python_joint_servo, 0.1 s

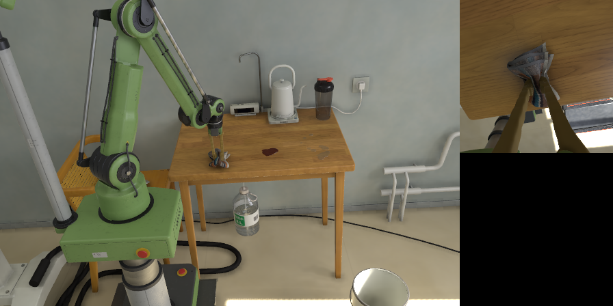R joints 41 24 156 1 90 -41, 410 -319 775, 0 1 -100, 0 -100 -1, 10. Torso joints 173. Camera -1127 -501 1757, 85 7 -53, 3 -100 -9
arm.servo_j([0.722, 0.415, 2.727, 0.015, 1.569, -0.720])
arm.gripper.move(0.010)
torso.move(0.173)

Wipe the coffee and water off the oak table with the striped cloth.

arm.servo_j([0.752, 0.454, 2.701, 0.008, 1.563, -0.749])
arm.gripper.move(0.005)
